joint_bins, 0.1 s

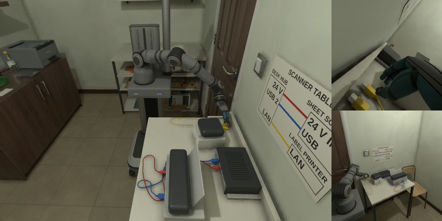R joints -56 72 27 66 77 -66 -46, 375 512 837, 36 13 -92, 93 -5 36, 16, tips 13 25 105, 20 54 106, 5 53 105. Torso joints 578. Base. Camera 1174 208 1494, -81 -4 -59, -4 100 -2

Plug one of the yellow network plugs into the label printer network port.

128 128 128 127 128 128 128 52 128 128 128 128 128 128 128 128 128 128 128 128 128
